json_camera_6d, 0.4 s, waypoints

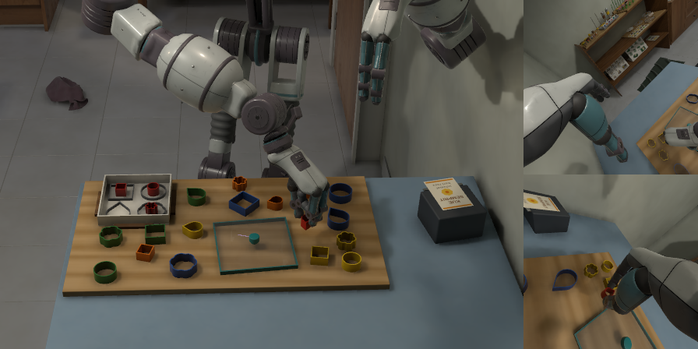R 99 91 1941, -1 82 58, 68 43 -59, 8, tips 21 37 153, 24 77 155, 9 55 82. L 212 -187 1636, -1 81 58, 27 -56 79, 119, tips 21 13 152, 30 -130 154, 6 -130 154. Base. Camera 2077, 1 -81 -58
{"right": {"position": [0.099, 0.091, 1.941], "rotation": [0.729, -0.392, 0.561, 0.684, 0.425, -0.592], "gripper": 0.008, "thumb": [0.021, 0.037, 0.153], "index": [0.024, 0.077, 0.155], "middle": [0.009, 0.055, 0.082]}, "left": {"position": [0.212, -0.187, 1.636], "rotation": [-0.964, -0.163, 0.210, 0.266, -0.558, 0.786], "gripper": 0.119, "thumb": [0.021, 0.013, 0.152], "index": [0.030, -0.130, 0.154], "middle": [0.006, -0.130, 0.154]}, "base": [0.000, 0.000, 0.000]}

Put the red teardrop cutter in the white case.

{"right": {"position": [0.037, 0.075, 1.946], "rotation": [0.947, -0.182, 0.267, 0.322, 0.554, -0.768], "gripper": 0.000, "thumb": [0.022, 0.043, 0.152], "index": [0.025, 0.071, 0.154], "middle": [0.009, 0.054, 0.082]}, "left": {"position": [0.212, -0.187, 1.636], "rotation": [-0.964, -0.162, 0.210, 0.265, -0.558, 0.786], "gripper": 0.119, "thumb": [0.021, 0.013, 0.152], "index": [0.030, -0.130, 0.154], "middle": [0.006, -0.130, 0.154]}, "base": [0.000, 0.000, 0.000]}
